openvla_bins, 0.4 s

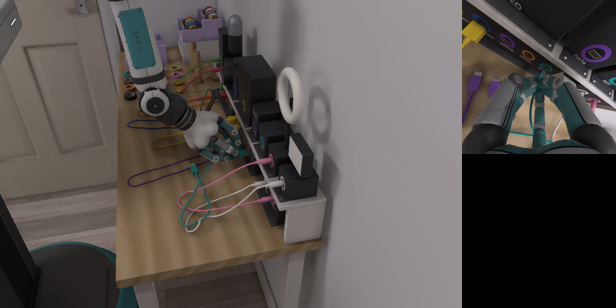R 5 -10 1031, 71 47 53, -2 76 -65, 9, tips 0 -13 145, 10 -3 145, 7 10 145, -6 11 146, -12 -6 146. Base. Camera 682, -2 -80 -60

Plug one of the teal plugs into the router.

133 128 127 130 129 126 0 128 128 128 128 128 128 128 128 128 128 128 128 128 128 128 128 128 128
